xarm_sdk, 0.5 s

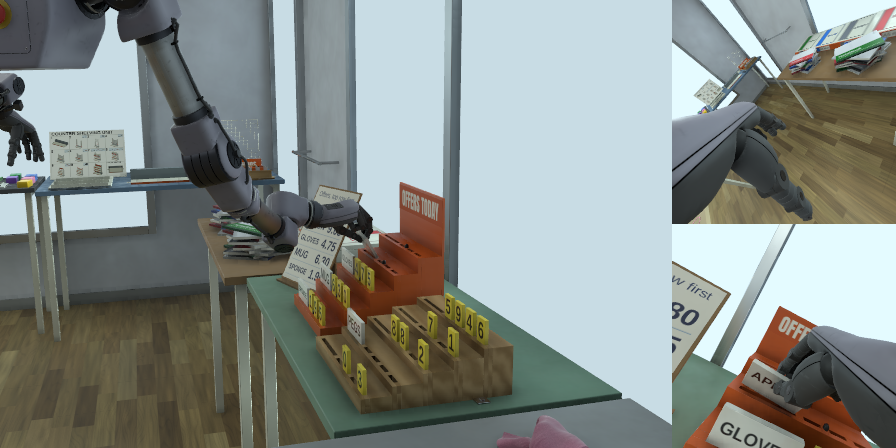R 562 -501 176, 47 -44 -77, 36 -70 62, 0, tips 15 38 124, 21 54 125, 5 53 125, -12 43 56, -28 40 51. L 593 425 346, 0 0 -100, -100 0 0, 96, tips 15 12 123, 26 -105 124, 5 -106 125, -16 -106 122, -40 -102 103. Base. Camera -1168 -868 547, 95 24 -19, 24 -97 -2
right.set_servo_cartesian([562.1, -501.5, 176.1, 141.0, -9.5, 35.0])
right.set_gripper_position(3)
right.move_thumb(14.6, 38.1, 123.7)
right.move_index(21.0, 53.7, 125.3)
right.move_middle(5.0, 53.2, 124.5)
right.move_ring(-11.8, 42.7, 55.8)
right.move_little(-27.7, 40.2, 50.8)
left.set_servo_cartesian([592.6, 424.9, 345.9, -180.0, 0.0, -90.0])
left.set_gripper_position(850)
left.move_thumb(15.0, 12.0, 123.1)
left.move_index(25.9, -105.4, 124.4)
left.move_middle(5.0, -106.2, 125.3)
left.move_ring(-16.1, -106.3, 121.7)
left.move_little(-39.7, -102.0, 103.2)
base.move(0.0, 0.0, 0.0)

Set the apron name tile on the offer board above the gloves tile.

right.set_servo_cartesian([562.9, -510.0, 172.7, 154.8, -9.8, 33.5])
right.set_gripper_position(0)
right.move_thumb(22.2, 77.2, 101.6)
right.move_index(19.0, 29.3, 112.3)
right.move_middle(5.0, 35.3, 113.5)
right.move_ring(-11.6, 42.7, 55.7)
right.move_little(-27.3, 39.4, 51.3)
left.set_servo_cartesian([592.7, 424.6, 345.9, -180.0, 0.0, -90.0])
base.move(0.2, 0.1, 0.0)
